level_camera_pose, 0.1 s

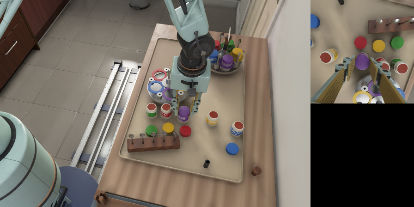R 112 790 535, 0 100 0, -99 0 14, 44. Camera 1684, 0 81 58, 100 0 0
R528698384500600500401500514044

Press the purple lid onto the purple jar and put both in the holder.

R528694384500600500401500515034
